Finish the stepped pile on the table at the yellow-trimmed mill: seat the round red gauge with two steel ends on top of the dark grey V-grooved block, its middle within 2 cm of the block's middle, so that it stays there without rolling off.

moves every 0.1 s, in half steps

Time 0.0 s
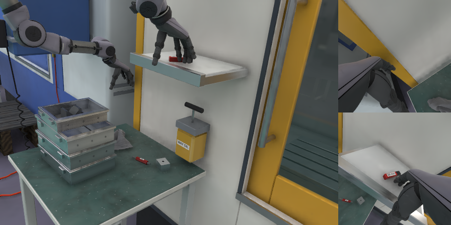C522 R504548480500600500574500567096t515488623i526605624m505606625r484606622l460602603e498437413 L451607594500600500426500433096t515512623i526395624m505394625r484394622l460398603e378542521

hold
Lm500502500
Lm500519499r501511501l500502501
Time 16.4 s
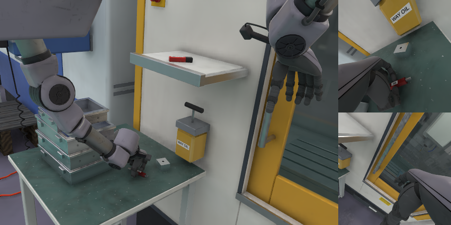C522 R567551404500600500572500569096t515488623i526605624m505606625r484606622l460602603e559448326 L482665494495600503471501404005t515469608i522443609m505456569r489460561l473462555e428565432

hold
L500492500r500499498l500499499
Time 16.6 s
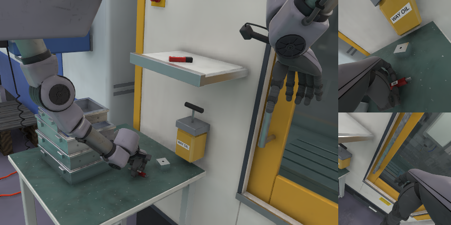C522 R567551404500600500572500569096t515488623i526605624m505606625r484606622l460602603e559448326 L482665494495600503471501404004t515469608i522443609m505456567r489459560l473462555e428565432

L500478500
L500460500
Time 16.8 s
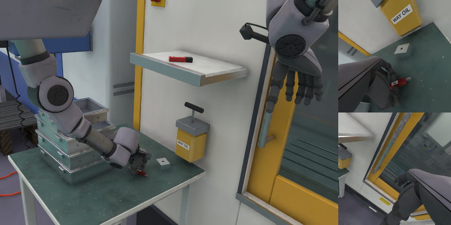C522 R567551404500600500572500569096t515488623i526605624m505606625r484606622l460602603e559448326 L482663494495600503471501404004t515469609i522443610m505456567r488459559l473462554e427565430

L501444504
L508432528
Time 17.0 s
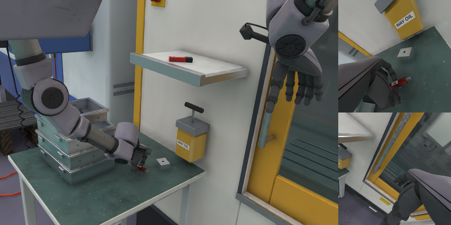C522 R567551404500600500572500569096t515488623i526605624m505606625r484606622l460602603e559448326 L482659494495600503471501404004t515469609i522443610m505456567r488459559l473461554e426566425

L512426554500502500500
L507418568500506500500
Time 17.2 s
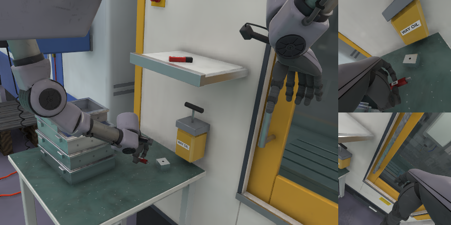C522 R567551404500600500572500569096t515488623i526605624m505606625r484606622l460602603e559448326 L483650500496600503470501404004t515469609i522443610m505456567r488459559l473461554e426566425

L497414560500506502500
L482408548500506502500
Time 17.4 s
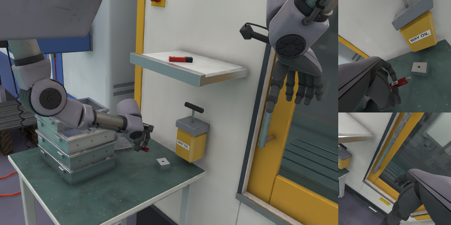C522 R567551404500600500572500569096t515488623i526605624m505606625r484606622l460602603e559448326 L483641506496600502468501405004t515469609i522443610m505456567r488459559l473461554e425566426

L471406542500508500500
L458406536500508500500
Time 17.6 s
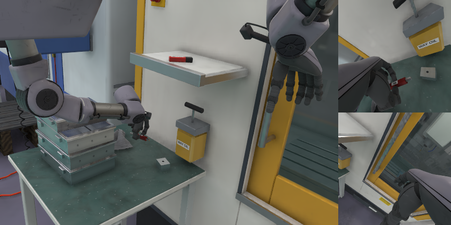C522 R567551404500600500572500569096t515488623i526605624m505606625r484606622l460602603e559448326 L480631511496600502466501406004t515469609i522443610m505456567r488459559l473461554e422567426

L449408530500508502500
L440410523500506502500
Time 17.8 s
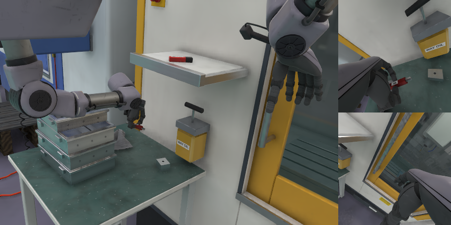C522 R567551404500600500572500569096t515488623i526605624m505606625r484606622l460602603e559448326 L474621514496600503463501407004t515469609i522443610m505456567r488459559l473461554e417567427

L434418518500506500500
L427422515500508500500
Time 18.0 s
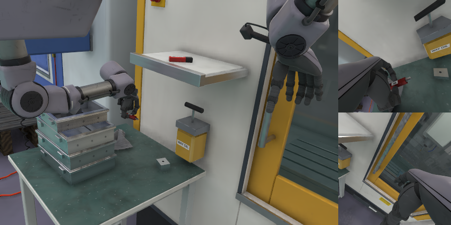C522 R567551404500600500572500569096t515488623i526605624m505606625r484606622l460602603e559448326 L468612516496600503461501408004t516469609i522443610m505456567r488459559l473461554e411568428

L421426512500508500500
L414434507500508500500
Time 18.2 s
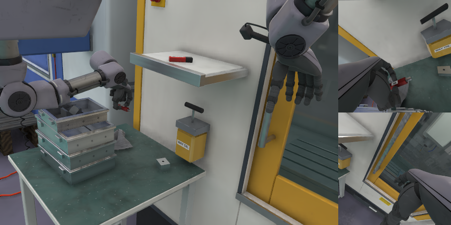C522 R567551404500600500572500569096t515488623i526605624m505606625r484606622l460602603e559448326 L460605517496600503458501409004t515469609i522443610m505456567r488459559l473461554e402568430

L407440501500508500500
L403452497500508502500
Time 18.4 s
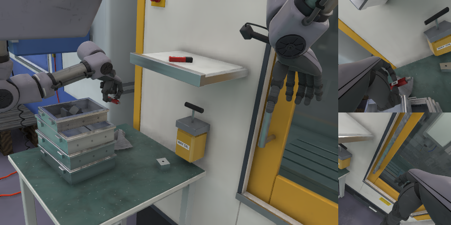C522 R567551404500600500572500569096t515488623i526605624m505606625r484606622l460602603e559448326 L450598517496600503455501411004t515469609i522443610m505456567r488459559l473461554e388566433

L400462492500508502500
L397478486498508500500
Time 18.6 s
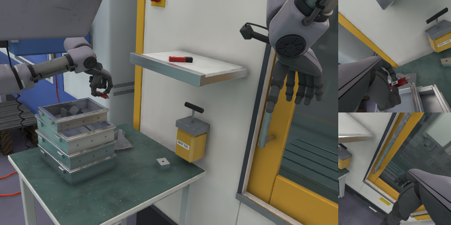C522 R567551404500600500572500569096t515488623i526605624m505606625r484606622l460602603e559448326 L439594516496600504453501412004t515469609i522443610m505456567r488459559l473461554e371560438

L396494481498510500500
L404510477500510500500
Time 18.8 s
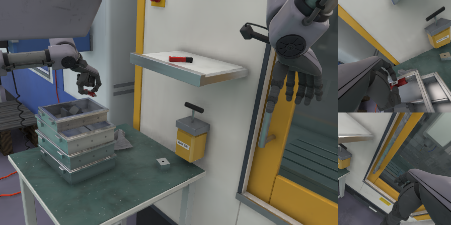C522 R567551404500600500572500569096t515488623i526605624m505606625r484606622l460602603e559448326 L428593514496600503450501414004t515469609i522443610m505456567r488459559l473461554e351547444

L419520475500508500500
L441522476498506500500
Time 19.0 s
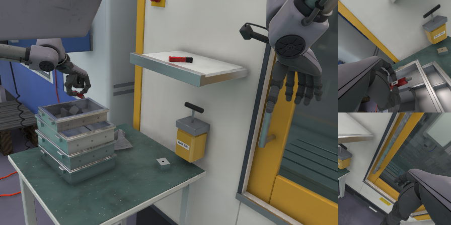C522 R567551404500600500572500569096t515488623i526605624m505606625r484606622l460602603e559448326 L421594512496600504448501415004t515469609i522443610m505456567r488459559l473461554e338531449

L462518486498504500500
L483510493
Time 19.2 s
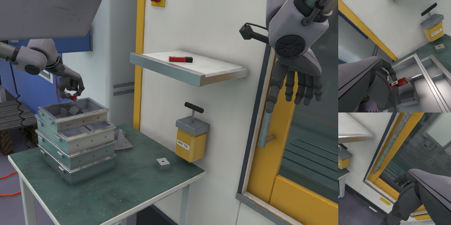C522 R567551404500600500572500569096t515488623i526605624m505606625r484606622l460602603e559448326 L415597509496600503446500416004t515469609i522443610m505456567r488459559l473461554e334522453

hold
hold
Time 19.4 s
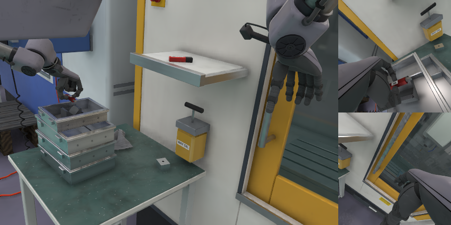C522 R567551404500600500572500569096t515488623i526605624m505606625r484606622l460602603e559448326 L415597509496600503445500416004t515469609i522443610m505456567r488459559l473461554e333521454

hold
hold
L504516499
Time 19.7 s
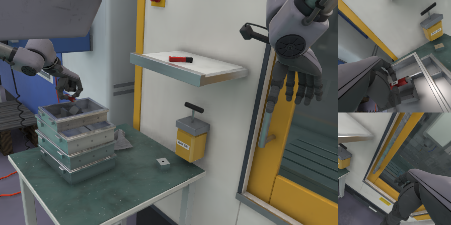C522 R567551404500600500572500569096t515488623i526605624m505606625r484606622l460602603e559448326 L415597509496600503446500416004t515469609i522443610m505456567r488459559l473461554e333521454

L507530497502502502500
L509540495
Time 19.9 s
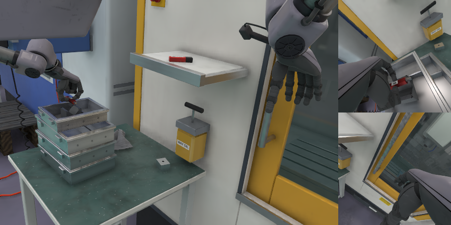C522 R567551404500600500572500569096t515488623i526605624m505606625r484606622l460602603e559448326 L415600509496600503445500416004t515469609i522443610m505456567r488459559l473461554e336529447

L504538499
L500530500
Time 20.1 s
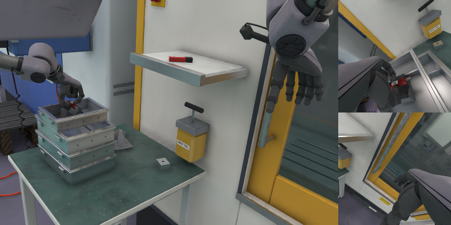C522 R567551404500600500572500569096t515488623i526605624m505606625r484606622l460602603e559448326 L416604508495600503445500417004t515469609i522443610m505456567r488459559l473461554e339535442

L500522500
L500512500
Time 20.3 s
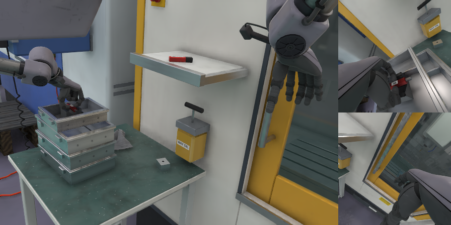C522 R567551404500600500572500569096t515488623i526605624m505606625r484606622l460602603e559448326 L416607508495600503445500417004t515469609i522443610m505456567r488459559l473461554e341538439

hold
hold
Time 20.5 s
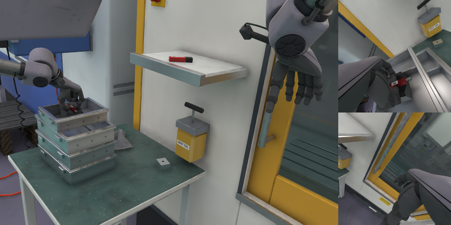C522 R567551404500600500572500569096t515488623i526605624m505606625r484606622l460602603e559448326 L416607508496600504445501417004t515469609i522443610m505456567r488459559l473461554e341539439

hold
Lt500498499i500502499
Lt500501500i500501500
